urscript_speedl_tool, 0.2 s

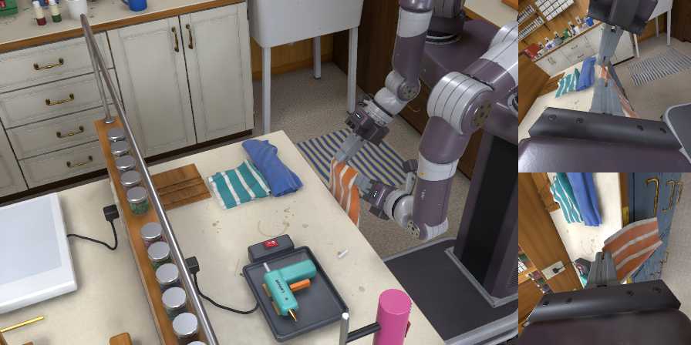R 163 879 1093, -63 74 -25, 68 67 28, 3. L 199 881 1003, -45 24 86, 78 58 24, 3. Base. Camera 1780, -3 64 77, 100 4 0

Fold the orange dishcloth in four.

speedl(in_tool([0.001, -0.033, 0.040, 0.04, 0.02, -0.02]), a=5) # right
rq_move(255) # right
speedl(in_tool([-0.036, -0.039, 0.007, -0.01, -0.08, 0.06]), a=5) # left
rq_move(243) # left
set_base([0.000, 0.000, 0.00])
